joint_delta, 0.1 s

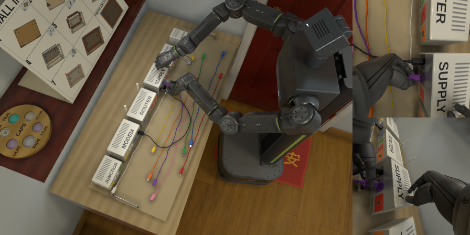R joints 83 38 -108 81 -143 25 -136, 670 -156 113, 36 -8 -93, 78 57 26, 0, tips 11 31 104, 13 51 105, 5 37 62, -8 33 55, -18 33 50. L joints 48 -3 -52 59 28 -68 159, 623 -91 51, 51 -71 -48, 2 -55 83, 1, tips 7 -30 103, 13 -49 105, 6 -38 52, -8 -36 47, -19 -35 43. Torso joints 765. Base. Camera 549 707 1397, 1 -41 -91, -100 -8 3

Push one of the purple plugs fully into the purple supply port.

R486492499480497487502521t512479503i500500500m500500499r500500500l501500500 L540470489427530498502499t508477490i505525487m500500500r500501500l500500500 T499 B500500500
